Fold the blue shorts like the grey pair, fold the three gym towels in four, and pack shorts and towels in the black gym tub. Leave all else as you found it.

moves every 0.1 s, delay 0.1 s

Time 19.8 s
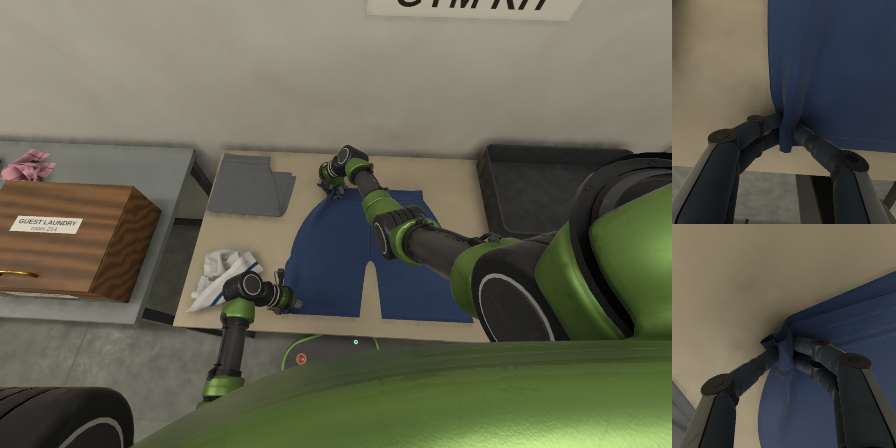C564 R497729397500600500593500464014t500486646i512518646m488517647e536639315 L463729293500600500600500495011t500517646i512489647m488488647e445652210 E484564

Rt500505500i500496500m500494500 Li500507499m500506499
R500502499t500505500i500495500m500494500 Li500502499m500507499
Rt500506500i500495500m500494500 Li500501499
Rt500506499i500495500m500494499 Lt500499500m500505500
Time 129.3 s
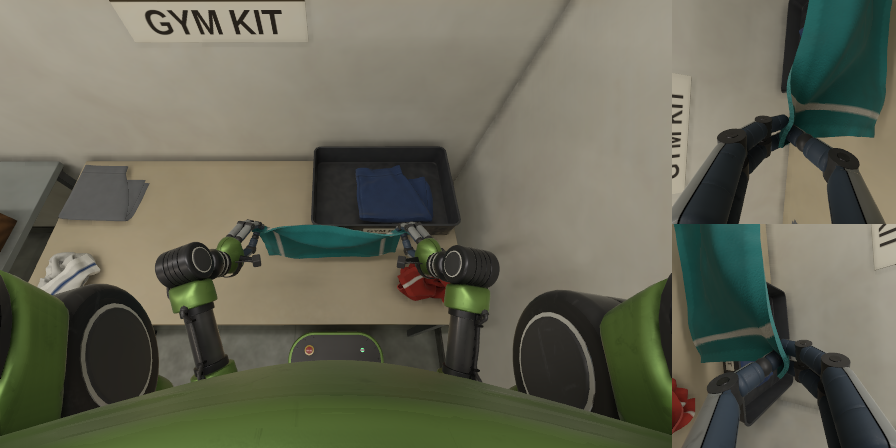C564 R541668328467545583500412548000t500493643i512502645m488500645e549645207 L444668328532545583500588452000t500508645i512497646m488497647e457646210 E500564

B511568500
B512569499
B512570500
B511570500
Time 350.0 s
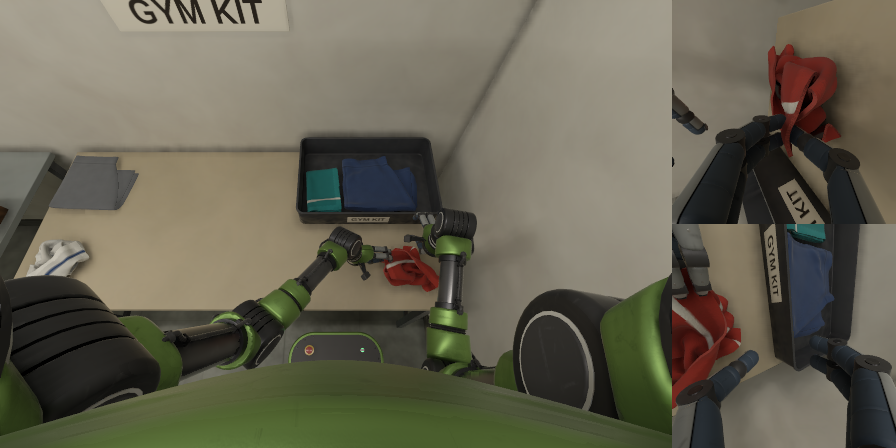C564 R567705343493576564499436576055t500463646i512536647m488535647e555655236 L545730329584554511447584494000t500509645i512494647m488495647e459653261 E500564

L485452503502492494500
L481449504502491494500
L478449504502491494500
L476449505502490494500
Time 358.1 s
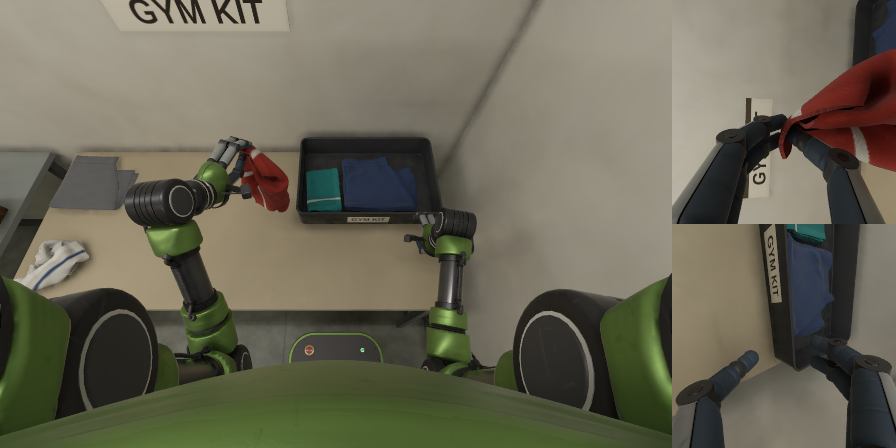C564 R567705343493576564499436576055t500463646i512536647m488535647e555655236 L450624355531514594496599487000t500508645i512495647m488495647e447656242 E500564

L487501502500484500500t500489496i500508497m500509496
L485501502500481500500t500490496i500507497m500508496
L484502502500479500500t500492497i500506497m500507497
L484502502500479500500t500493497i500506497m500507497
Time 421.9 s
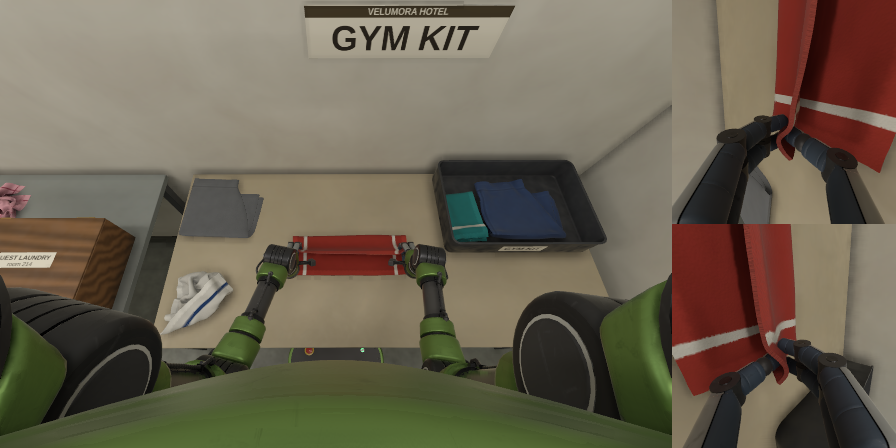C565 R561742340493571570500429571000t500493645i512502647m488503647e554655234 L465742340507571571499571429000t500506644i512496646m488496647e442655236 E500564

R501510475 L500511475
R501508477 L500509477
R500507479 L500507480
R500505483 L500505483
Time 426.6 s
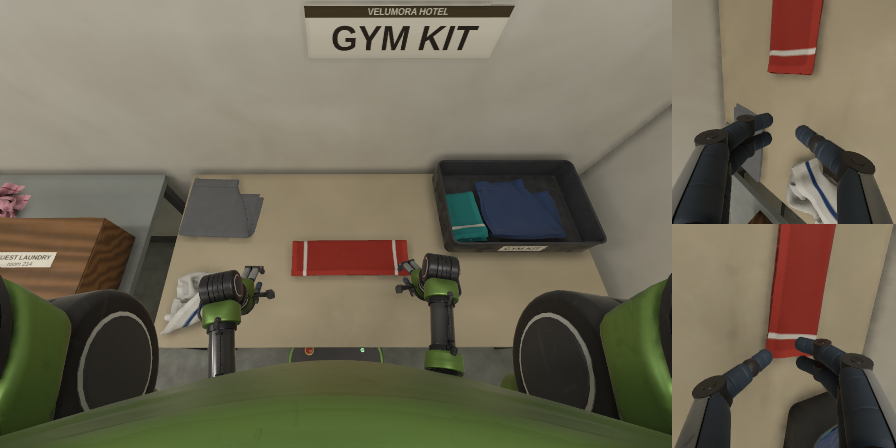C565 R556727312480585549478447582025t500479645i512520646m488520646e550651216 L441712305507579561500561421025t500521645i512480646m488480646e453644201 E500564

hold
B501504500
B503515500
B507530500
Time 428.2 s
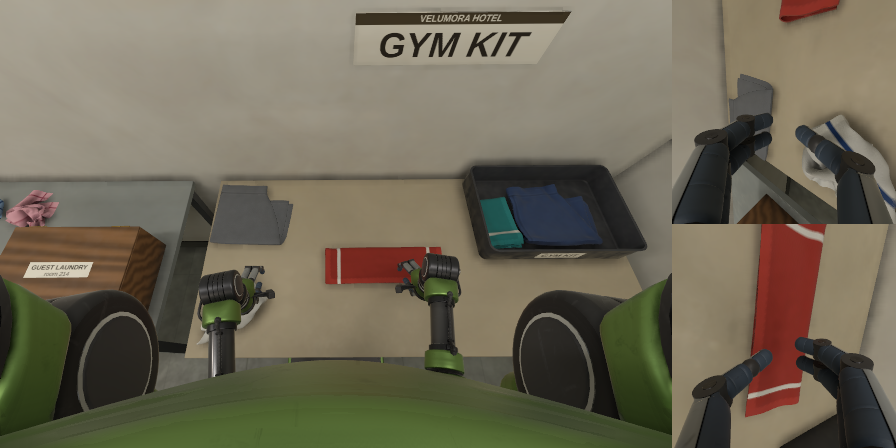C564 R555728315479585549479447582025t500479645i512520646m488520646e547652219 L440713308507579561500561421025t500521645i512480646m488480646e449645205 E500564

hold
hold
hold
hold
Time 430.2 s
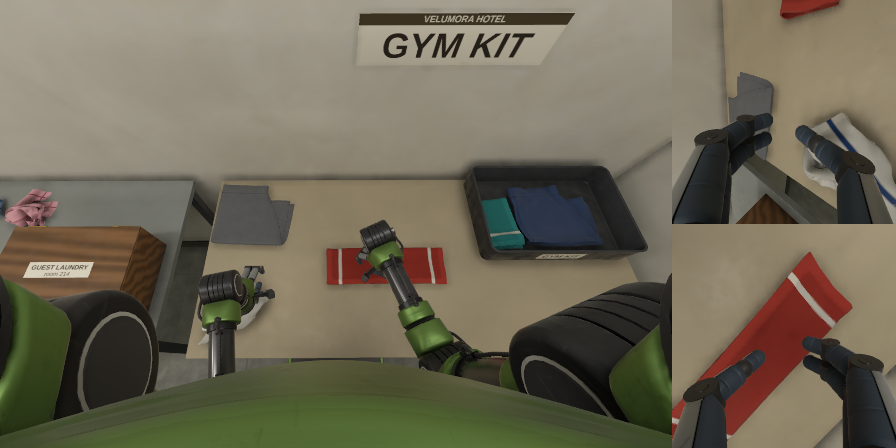C565 R527729323479596517424473559040t500471645i512528646m488528646e556654243 L441711306507579561501561421025t500521645i512480646m488480646e454643202 E500564

R471506508496481493500
R471506508497481494500
R471508508498481493500
R472509509498481493500
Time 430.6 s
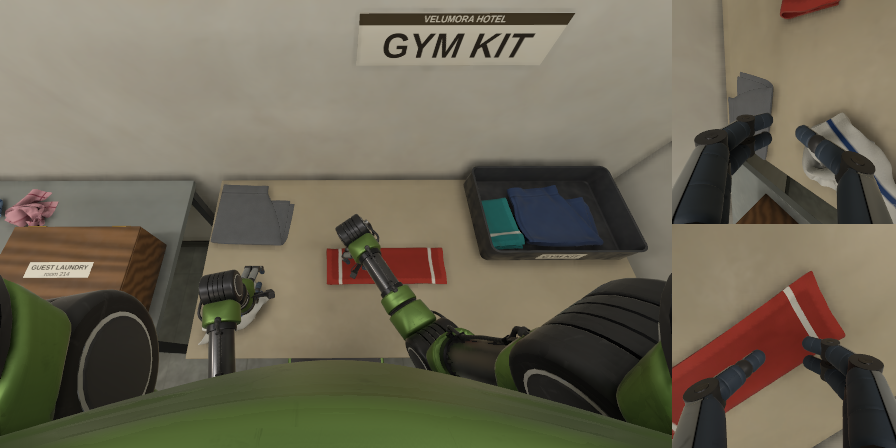C565 R517732326484598508411482541040t500471645i512528646m488528646e551654254 L441711306507579561501561421025t500521645i512480646m488480646e454643202 E500564

R472511508498481493500
R474513507498481494500
R476515504498481494500
R479516503498483494500
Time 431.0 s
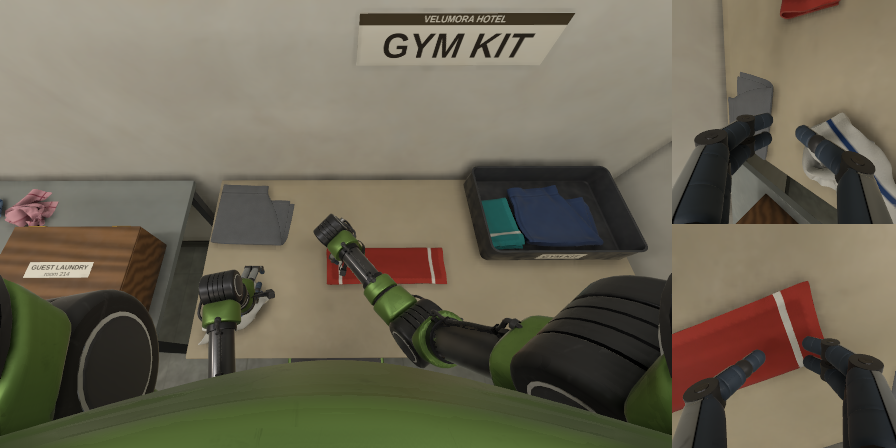C565 R508736328491600503402491520040t500471645i512528646m488528646e544652263 L441711306507579561501561421025t500521645i512480646m488480646e454643202 E500564

R483518501499485494500
R486520500499489495500
R490520499500492497500
R493518499500494498500
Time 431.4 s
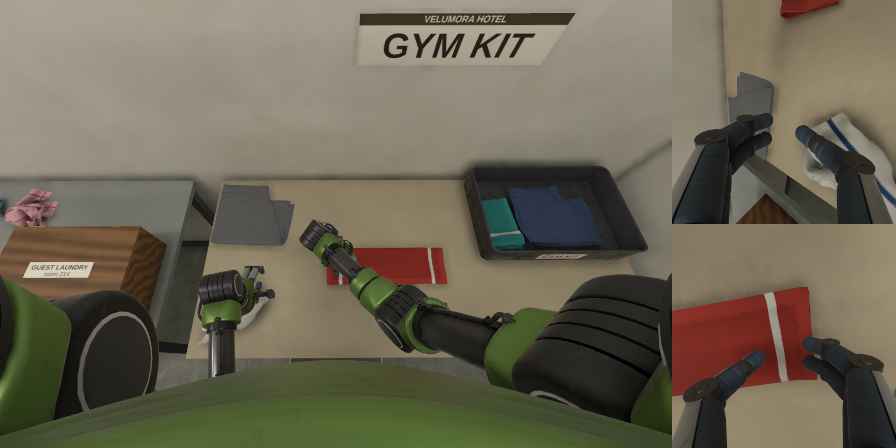C565 R502742329498600500400498503040t500471645i512528646m488528646e536649269 L441711306507579561501561421025t500521645i512480646m488480646e454643202 E500564

R497512499
hold
hold
hold
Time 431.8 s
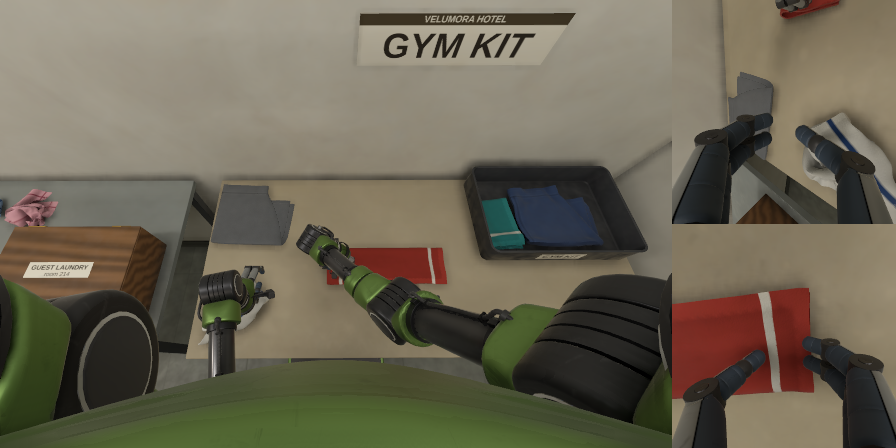C565 R500746329500600500400500499040t500471645i512528646m488528646e532647273 L441711306507579561501561421025t500521645i512480646m488480646e454643202 E500564

R500503499
R500508499
R499512499
R499512499500500499500
R500508499
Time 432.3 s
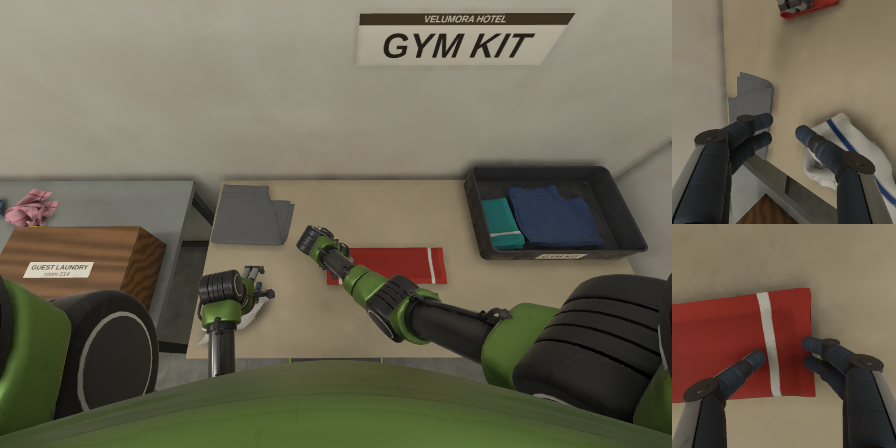C565 R500748329499600500400499499040t500471645i512528646m488528646e531646274 L441711306507579561501561421025t500521645i512480646m488480646e454643202 E500564

hold
hold
hold
hold
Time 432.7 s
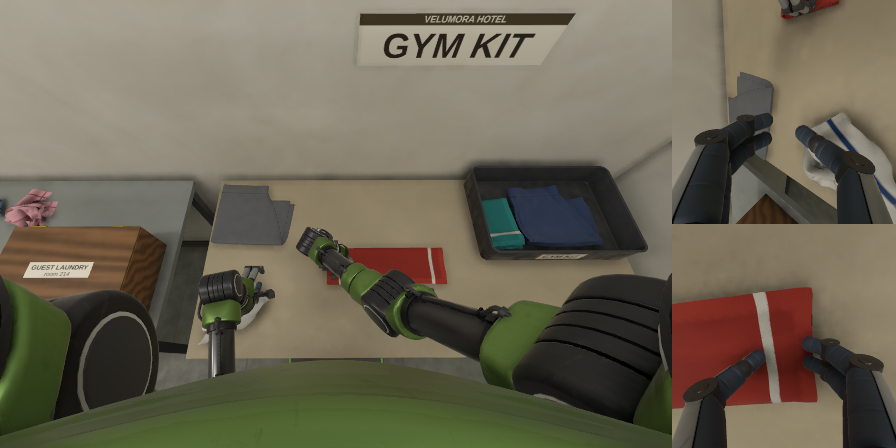C565 R500751329500600500400500499040t500471645i512528646m488528646e529645276 L441711306507579561501561421025t500521645i512480646m488480646e454643202 E500564

R501501499i500501501
Rm500501501
R500502499
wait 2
R501501499
Ri500502500
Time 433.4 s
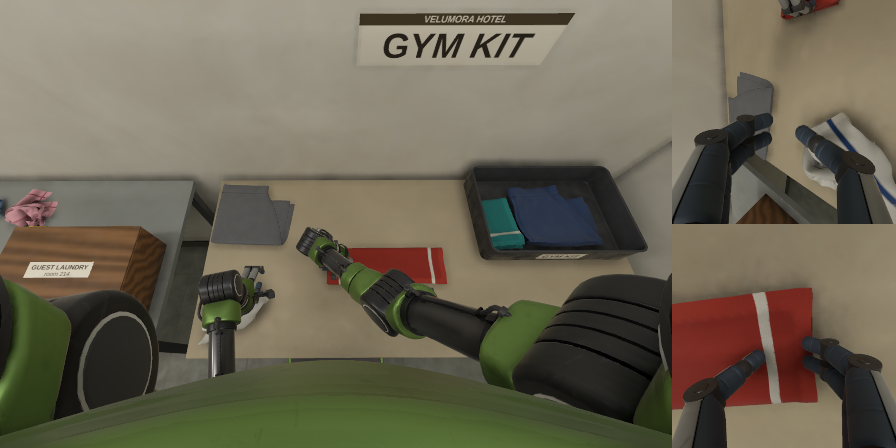C565 R500751329500600500400500499040t500471645i512528647m488528647e529645276 L441711306507579561501561421025t500521645i512480646m488480646e454643202 E500564

Rt500499501
Rm500502500
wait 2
Rt500505500i500497500m500497500
Rt500506499i500496500m500496500
Rm500496500
R501502499t500506499i500496500m500496500
Rt500505500i500496500m500496500
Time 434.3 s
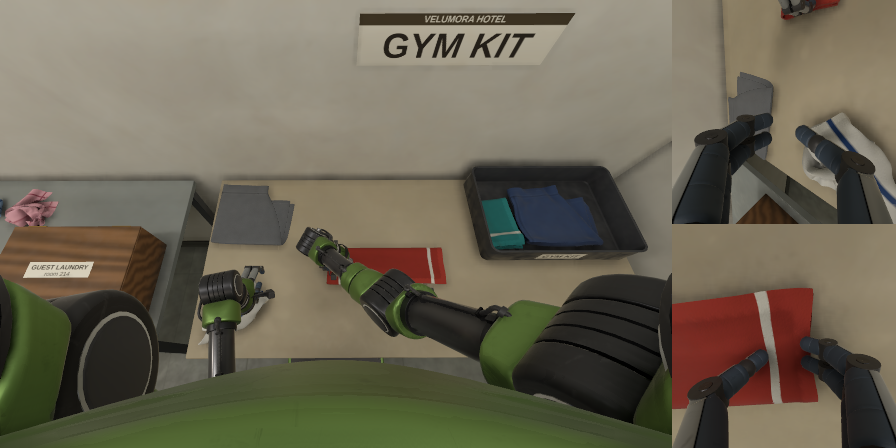C565 R500751329500600500400500499033t500475645i512525646m488525646e529645276 L441711306507579561501561421025t500521645i512480646m488480646e454643202 E500564

Ri500496500m500496500
Rt500504500i500496500m500496500
Rt500505500i500496500m500496500
Ri500496500m500496500
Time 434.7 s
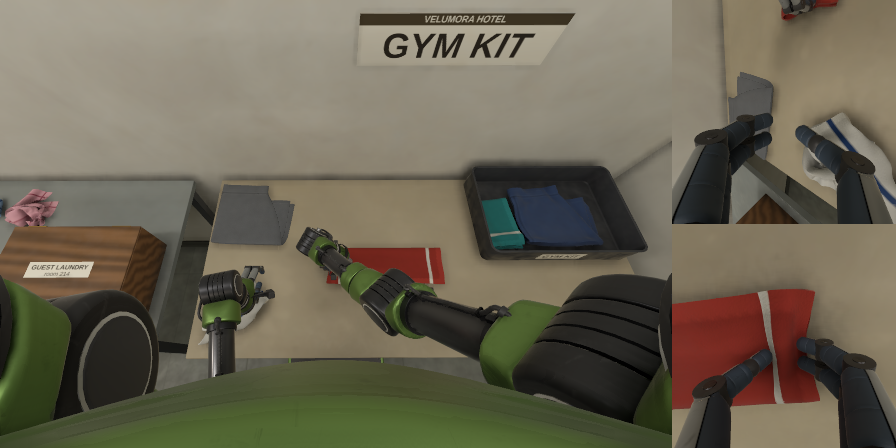C565 R500751329500600500400500499025t500479645i512522646m488521646e529645277 L441711306507579561501561421025t500521645i512480646m488480646e454643202 E500564

Rt500505500
Rt500505500i500496501m500496501
Rt500505500
Rt500505500i500496500m500496500
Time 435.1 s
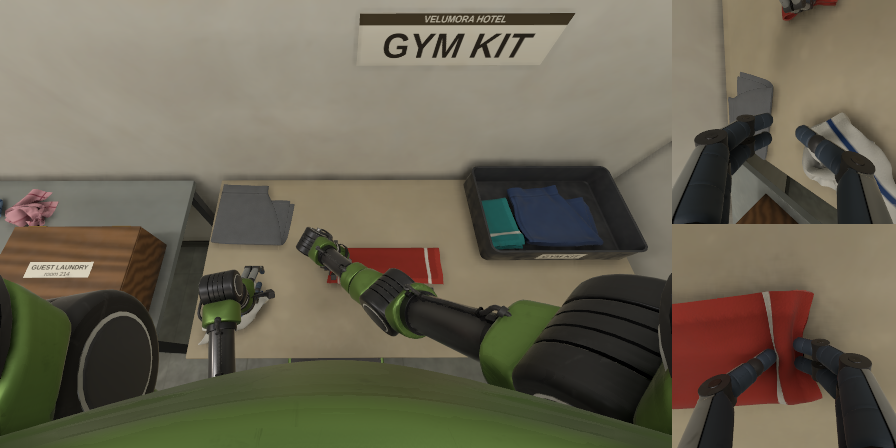C565 R500751329500600500400500499017t500484645i512518646m488518646e529645277 L441711306507579561501561421025t500521645i512480646m488480646e454643202 E500564

Rt500505500i500495500m500495500
Rt500506500i500495500m500494500
Rt500501500i500495500
Rt500501499i500494499m500493499
R502502498i500493499m500498499
Rm500499499
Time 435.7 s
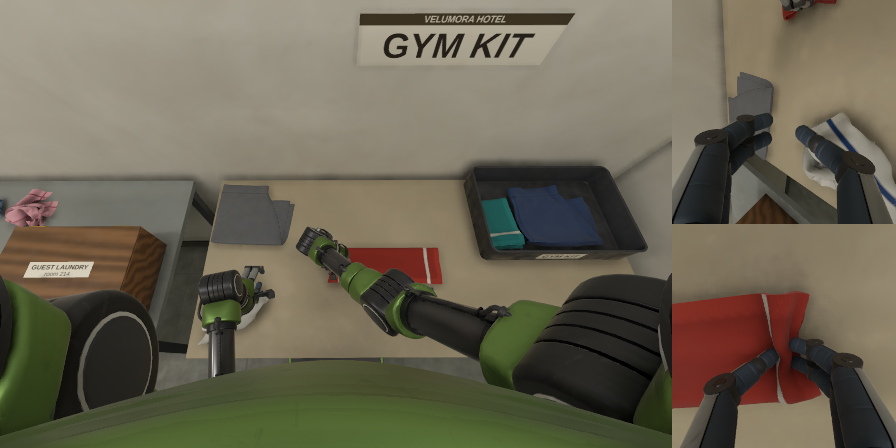C565 R500751329500600500400500499011t500485646i512513647m488514647e529645277 L441711306507579561501561421025t500521645i512480646m488480646e454643202 E500564

R502501498i500494499
Ri500494499
R502502498t500513495i500490496m500491497
Rt500524487i500482491m500482492
Rt500532480i500475486m500475488
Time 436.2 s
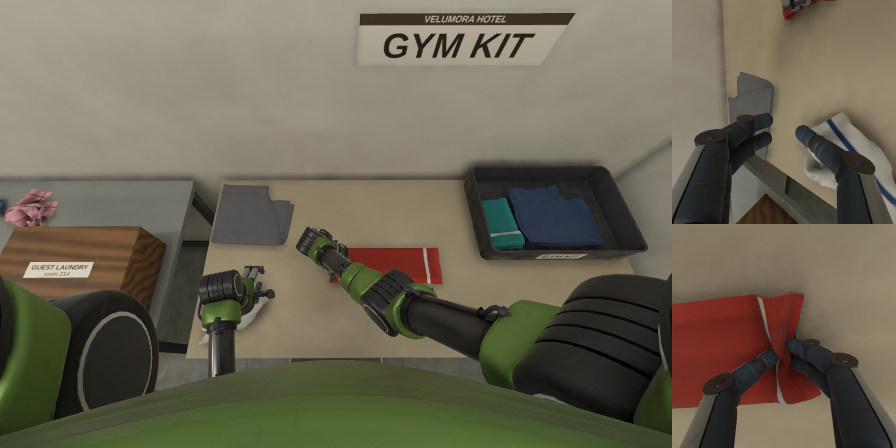C565 R500751329500600500400500499007t500487645i512510647m488512646e529645276 L441711306507579561501561421025t500521645i512480646m488480646e454643202 E500564

hold
Rt500528483
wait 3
R501502499
hold
hold
Ri500477488
hold
R501501499
R503499499500500501500
R505497499
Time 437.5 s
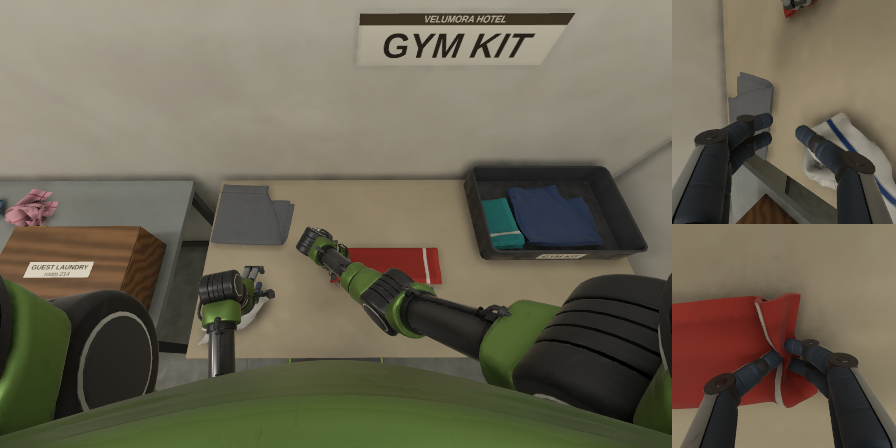C565 R500751329500600500400500499002t500490643i512509646m488510645e529645277 L441711306507579561501561421025t500521645i512480646m488480646e454643202 E500564

R508495498500500502500
R509491498500500503500t500527484
R512488498500500504500
R514485499500500504500
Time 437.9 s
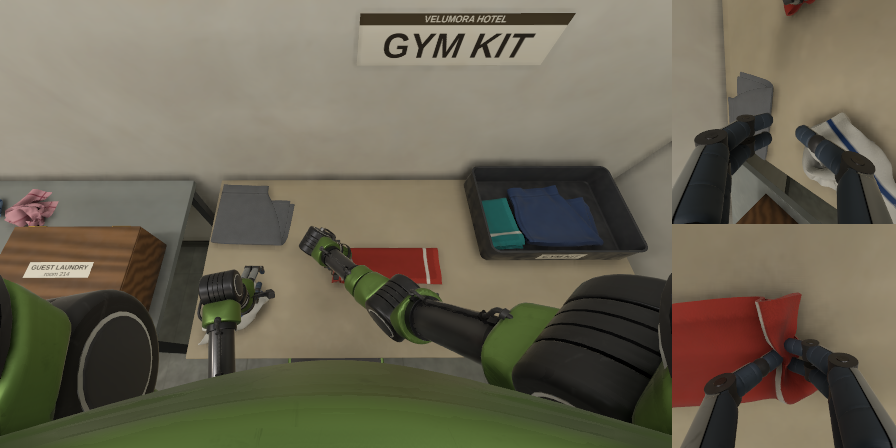C565 R502750329498600500400498499001t500491643i512509646m488510645e533647273 L441711306507579561501561421025t500521645i512480646m488480646e454643202 E500564

R517483499500500505500
R519482499500500505500
R522480499500500506500
R524479499500500506500
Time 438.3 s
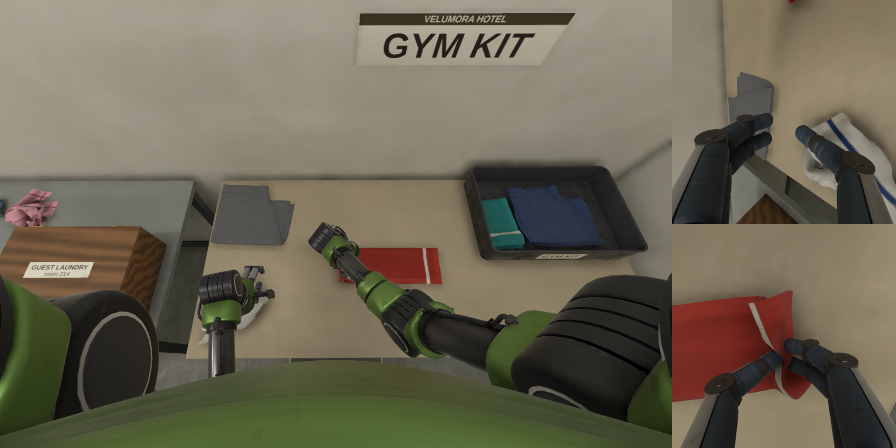C565 R507744329492600500400492499001t500491643i512509646m488510645e540651266 L441711306507579561501561421025t500521645i512480646m488480646e454643202 E500564

R526478499500500506500
R526478499500500506500
R527479499500500507500
R527480499500500507500
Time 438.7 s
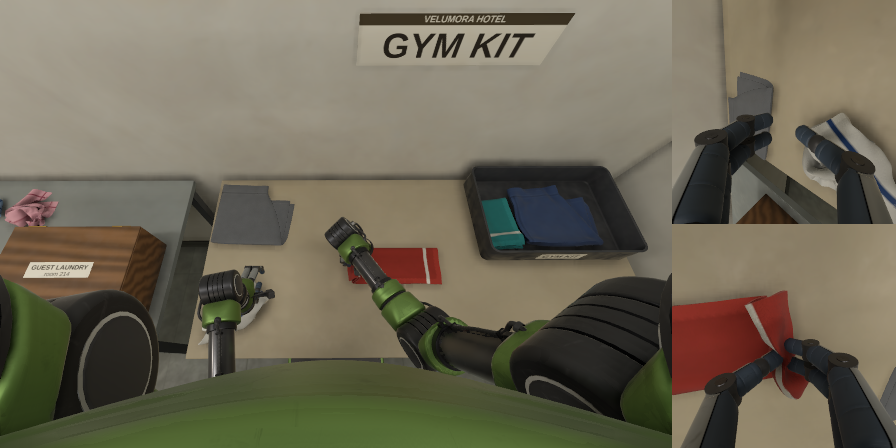C565 R515737329485599499401485499001t500491643i512509646m488510645e548653258 L441711306507579561501561421025t500521645i512480646m488480646e454643202 E500564

R528481499501500506500
R528481500501500505500
R529481499500500505500
R530481499500500504500
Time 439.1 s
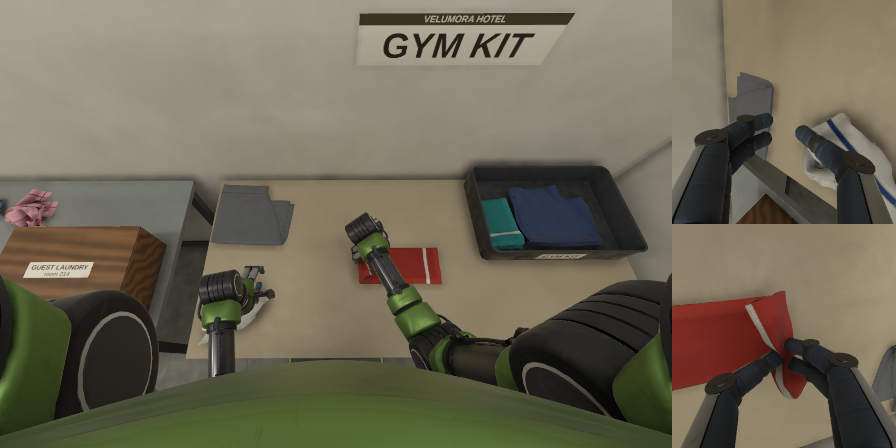C565 R524730329477597500403477499001t500491643i512509646m488510645e553654251 L441711306507579561501561421025t500521645i512480646m488480646e454643202 E500564

R530483499500500504500
R530486499500500504500
R530490500500500504500
R531495500
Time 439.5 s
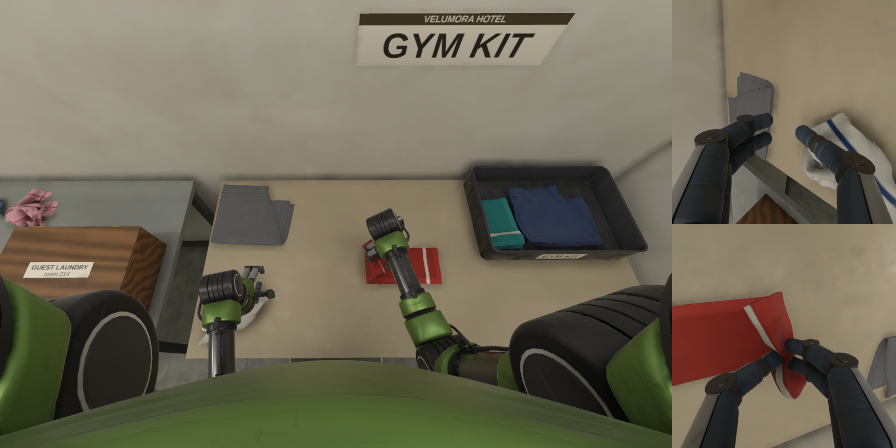C565 R534724329472596500404472500001t500492643i512509646m488510645e555654247 L441711306507579561501561421025t500521645i512480646m488480646e454643202 E500564

R531500499500500500500
R531505500500500498500
R531509499500500497500
R531513499500500496500
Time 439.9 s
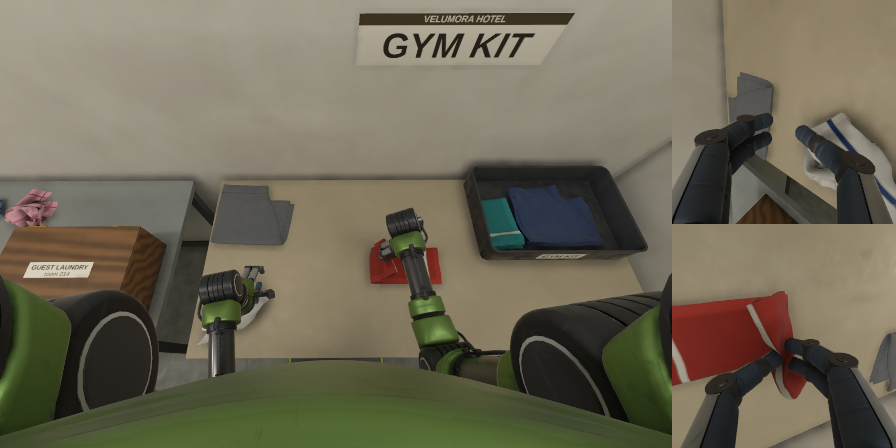C565 R545724329470595500405470500001t500492643i512509646m488510645e556654245 L441711306507579561501561421025t500521645i512480646m488480646e454643202 E500564

R530514499500500496500
R529515499500500495500
R529515500501500495500
R528516499501500494500
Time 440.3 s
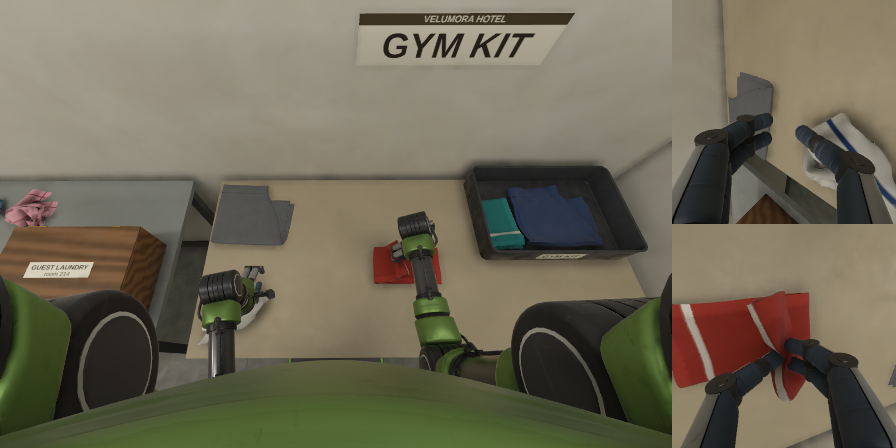C565 R555728329474597499403474500001t500492643i512509646m488510645e556654245 L441711306507579561501561421025t500521645i512480646m488480646e454643202 E500564

R528516500501500493500
R527517499500500492500
R527517499500500492500
R526518499500500493500
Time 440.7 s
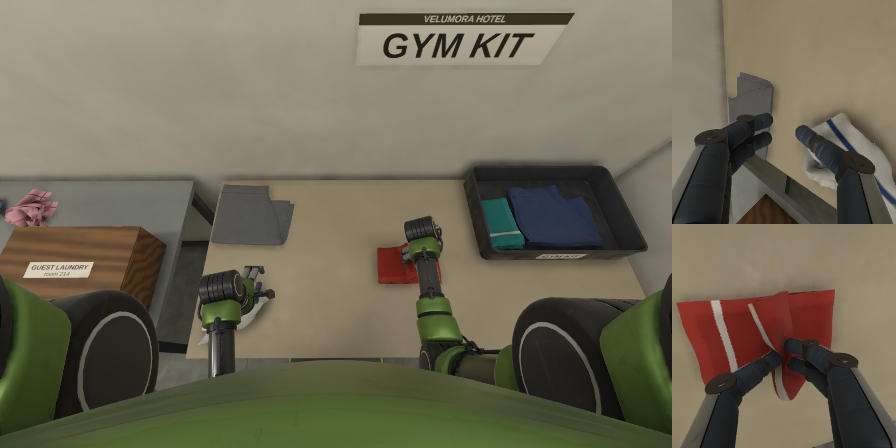C565 R565734329482598500402482500001t500492643i512509646m488510645e555654246 L441711306507579561501561421025t500521645i512480646m488480646e453643202 E500564

R525517499500500493500
R523516500500500494500
R521513500500500494500
R518511500500500495500
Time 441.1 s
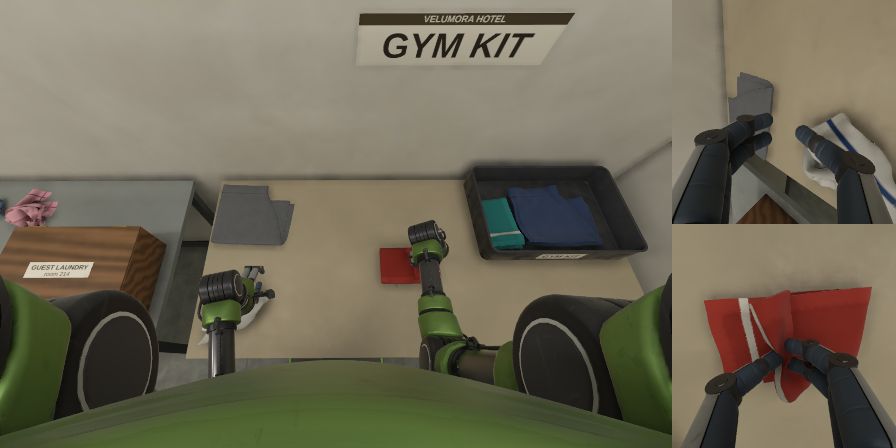C565 R574740329489599499401489500001t500491643i512509646m488510645e556654248 L441711306507579561501561421025t500521645i512480646m488480646e453643202 E500564

R515510499501500496500
R513508498500500496500
R510506499
R508504499500500497500
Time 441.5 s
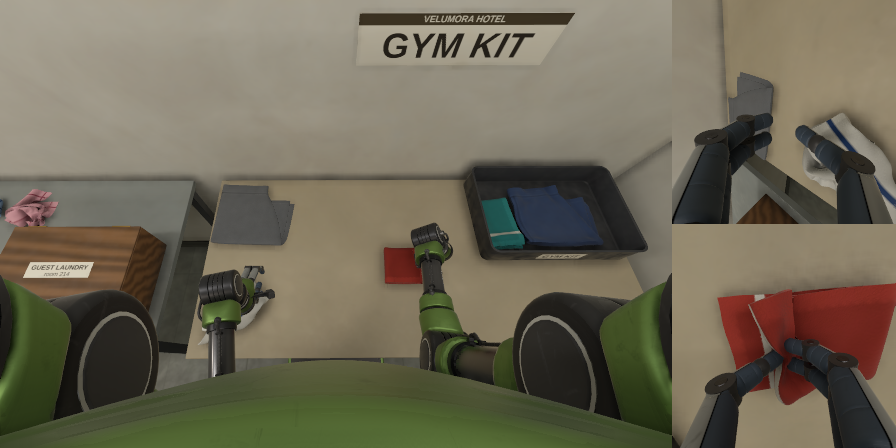C565 R580744329494600500400494500001t500491643i512509646m488510645e556654250 L441711306507579561501561421025t500521645i512480646m488480646e453643202 E500564

R505503500
hold
hold
hold
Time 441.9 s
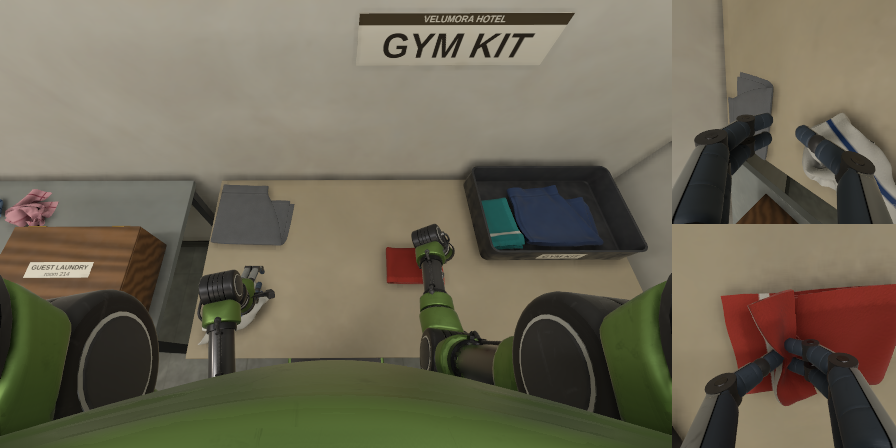C565 R582745329497600500400497500001t500491643i512509646m488510645e556654251 L441711306507579561501561421025t500521645i512480646m488480646e453643202 E500564

Rt500525484i500477488m500480490
Rt500514491i500488493m500490494
Rt500491500i500510499m500510500
Rt500474502i500525501m500524502
Rt500471502i500528501m500527502
Rt500476502i500522501
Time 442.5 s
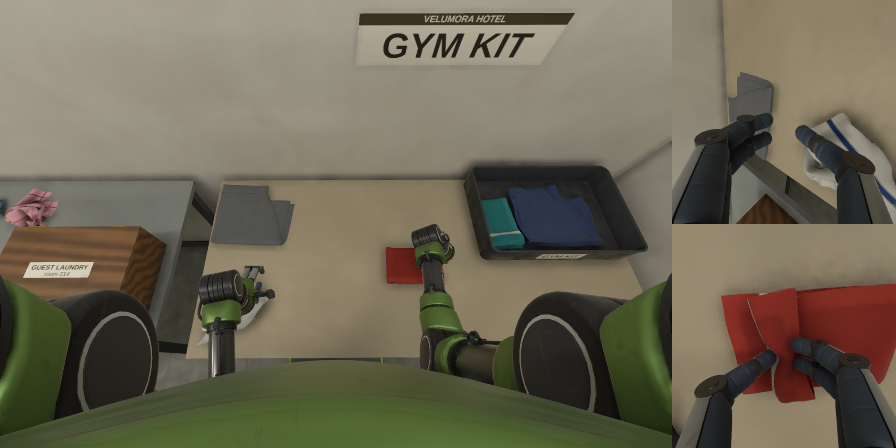C565 R582745329497600500400497500028t500477645i512522646m488523646e556654251 L441711306507579561501561421025t500521645i512480646m488480646e453643202 E500564

Rt500491500i500510500m500509500
Ri500502500
Rt500502500
hold
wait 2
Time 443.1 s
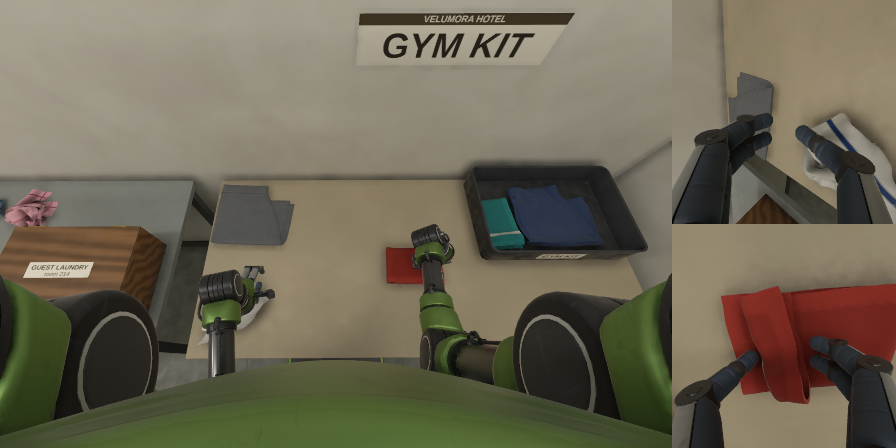C565 R582746329497600500400497500056t500463645i512536646m488536646e556654251 L441711306507579561501561421025t500521645i512480646m488480646e453643202 E500564

hold
R499499500500500499500
R499499500500500498500
R498499500
R498500500500499497500
R498500500501500496500
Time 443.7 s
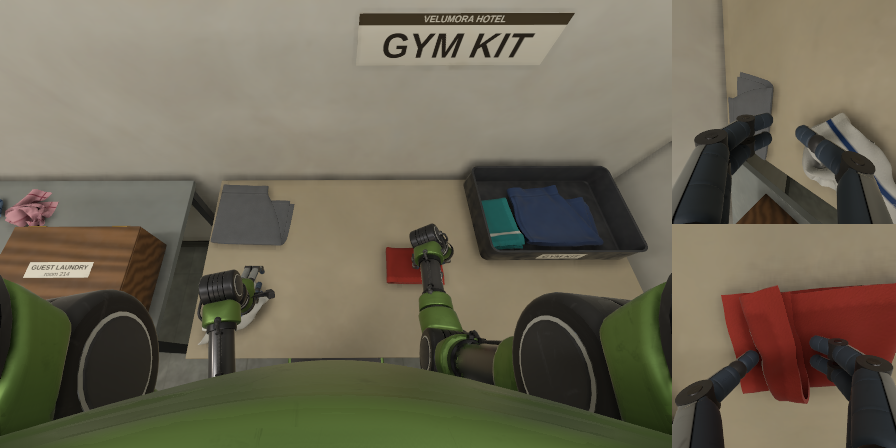C565 R582745329499600500400499500055t500463645i512536646m488536646e556654251 L441711306507579561501561421025t500521645i512480646m488480646e453643202 E500564

R498500500501500495500
R498499500500500495500
R498499500500500495500
R498499501500500494500
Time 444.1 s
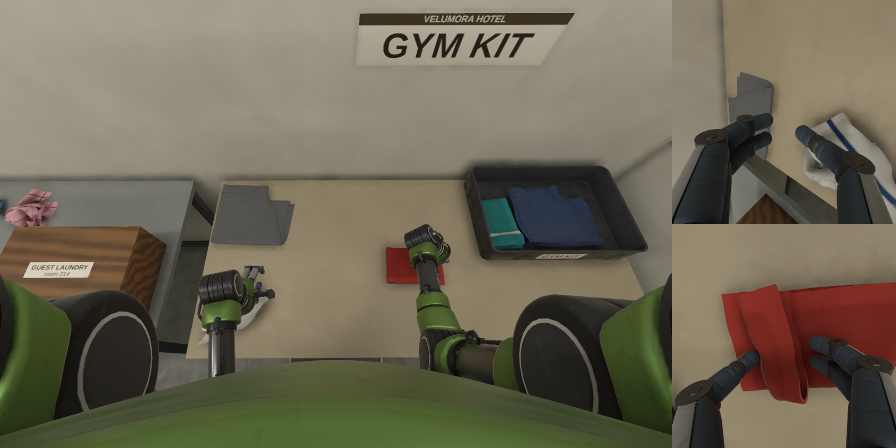C565 R581745330504600500400504499055t500463645i512536646m488536646e556654251 L441711306507579561501561421025t500521645i512480646m488480646e453643202 E500564

R498500501500500493500
R498499501500500493500
R498499500500500493500
R499499500500500493500
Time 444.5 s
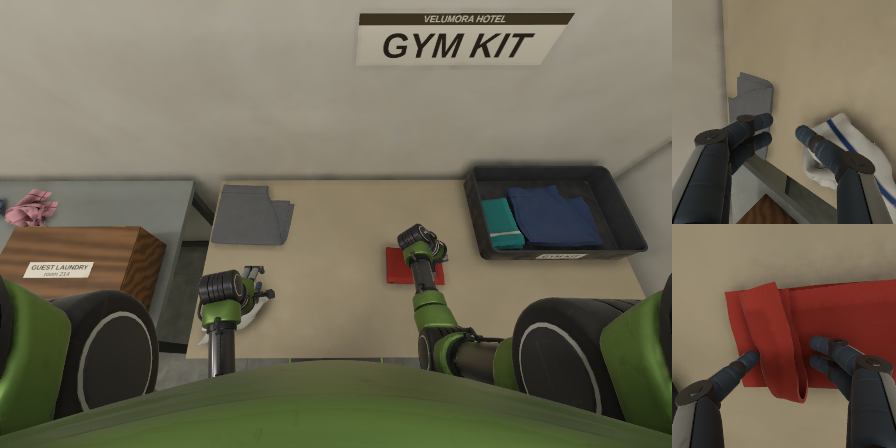C565 R581745330512599500401512499055t500463645i512536646m488536646e556654253 L441711306507579561501561421025t500521645i512480646m488480646e453643202 E500564

R499500500500499493500
R499500500500500493500
R499499500501500493500
R499499500501500493500
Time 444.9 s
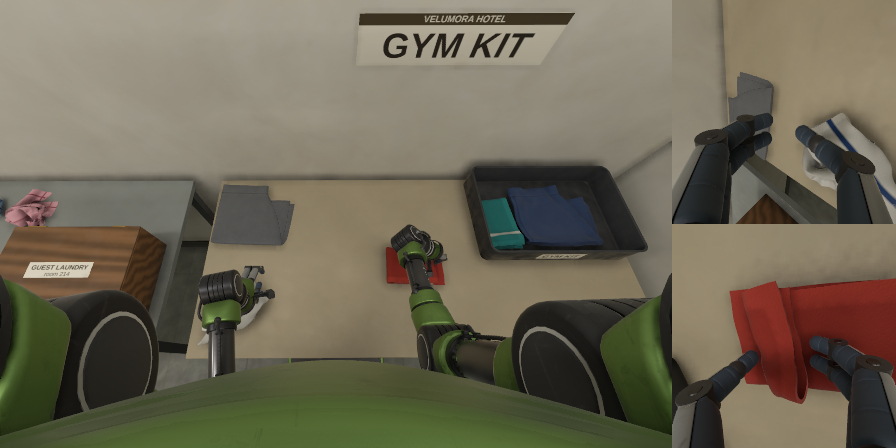C565 R581745330519598500402519499055t500463645i512536646m488536646e555654254 L441711306507579561501561421025t500521645i512480646m488480646e453643202 E500564

R499499500500500493500
R501500500500500493500
R506500499500500494500
R513500499500500494500
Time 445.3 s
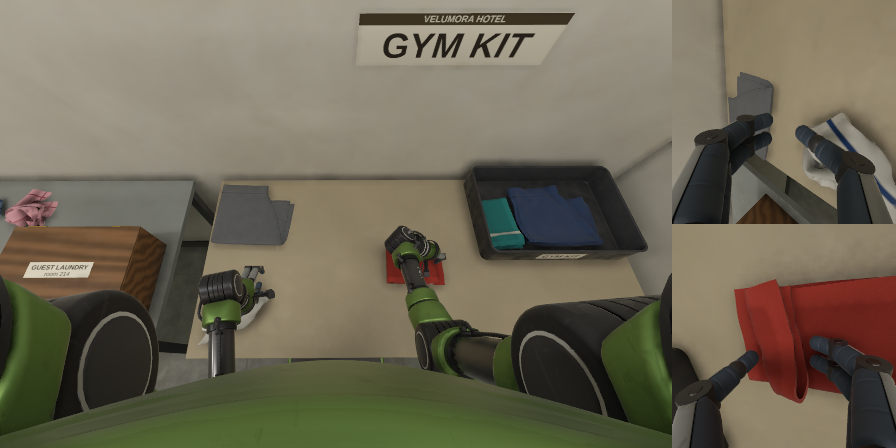C565 R581745331529596501404529499055t500463645i512536646m488536646e555654256 L441711306507579561501561421025t500521645i512480646m488480646e453643202 E500564

R517498499
R519497499500500496500
R518493499m500499500
R517490499
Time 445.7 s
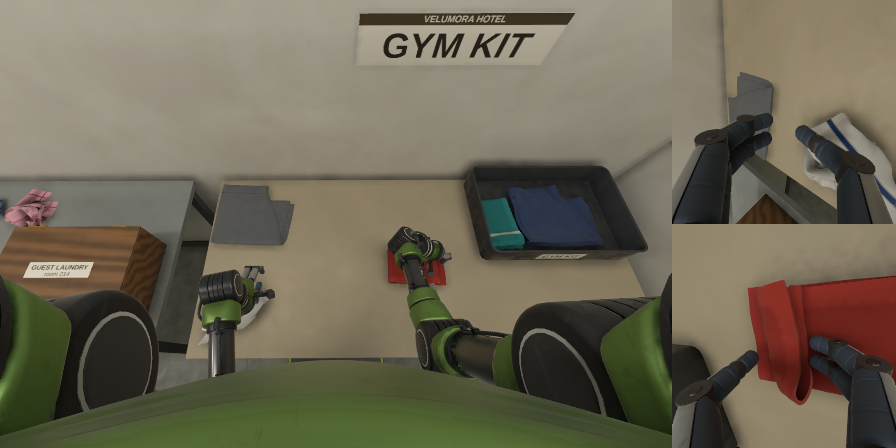C565 R587745331533594500406533499056t500463645i512536646m488536646e555654256 L441711306507579561501561421025t500521645i512480646m488480646e454643202 E500564

R516489500500500500500
R517491499500500501500
R518494499500500502500
R518496499500500503500
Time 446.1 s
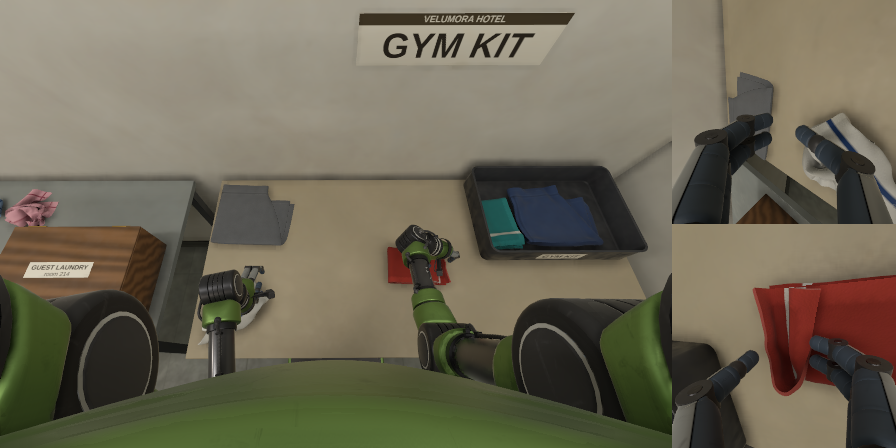C565 R592741331533594500406533499055t500463645i512536646m488536647e556654255 L441711306507579561501561421025t500521645i512480646m488480646e453643202 E500564

R518498500500500503500
R518500499500500503500
R519502499500500503500
R518504500501500504500
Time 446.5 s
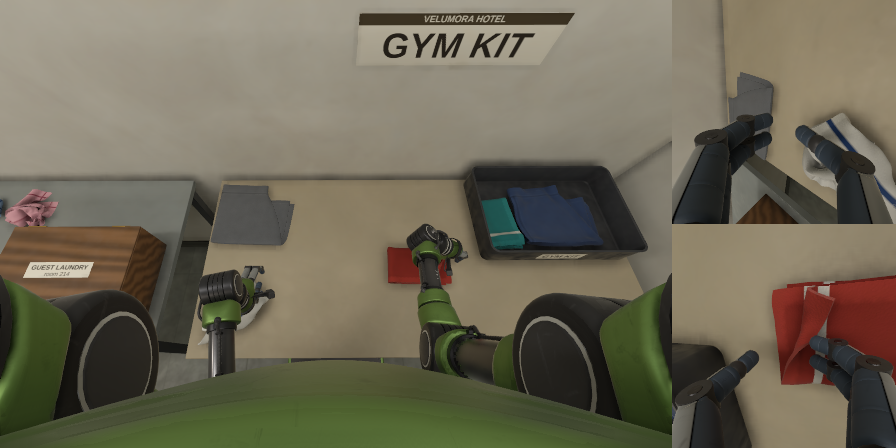C565 R599741331529596500404529499055t500463645i512536646m488536647e556654254 L441711306507579561501561421025t500521645i512480646m488480646e453643202 E500564

R519506500501500504500
R519507499500500505500
R518507499500500505500
R516505499500500505500
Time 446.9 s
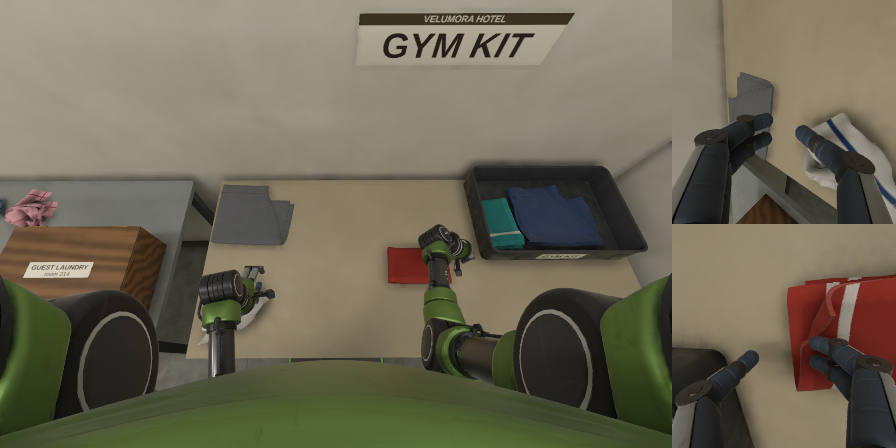C565 R605743331524597500403524499055t500463645i512536646m488536647e557654256 L441711306507579561501561421025t500521645i512480646m488480646e453643202 E500564

R512502500500500505500
R509499500500500506500
R506495499500500506500
R504493499500500505500
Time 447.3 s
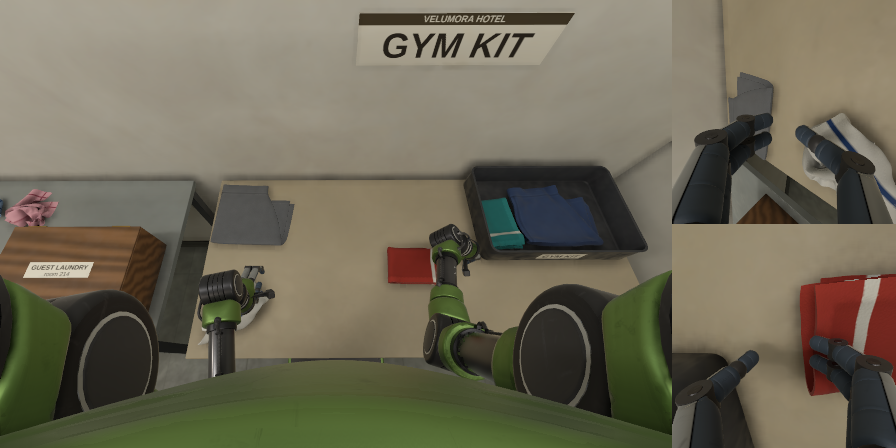C565 R609744331517598500402517499055t500463645i512536646m488536647e559653257 L441711306507579561501561421025t500521645i512480646m488480646e453643202 E500564

R502492499500500505500
R501491499500500504500
R501491499500500504500
R501490499500500503500
